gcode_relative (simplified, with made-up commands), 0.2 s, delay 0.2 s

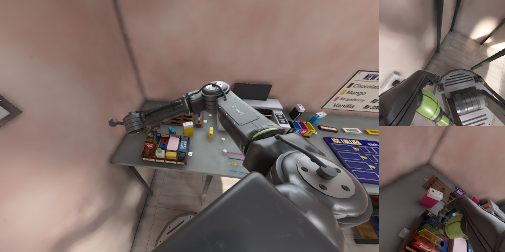R 539 -101 905, 4 -1 -100, 78 -63 3, 2, tips 14 38 125, 24 55 125, 6 55 126, -10 43 56, -22 42 51. L 110 187 631, -40 -54 -74, -85 -8 52, 96, tips 15 12 123, 21 -106 124, 4 -106 125, -13 -107 122, -28 -104 102. Base. Head -33 48. Camera 87 -42 1416, 56 -36 -74, -54 -84 0

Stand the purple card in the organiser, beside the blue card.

T1 G91 G1 X15.5 Y-25.0 Z8.8 A0.0 B0.0 C0.0 S14.1
T1 M100 (little) 0.5 -0.3 1.3
T2 G91 G1 X0.0 Y0.4 Z-0.1
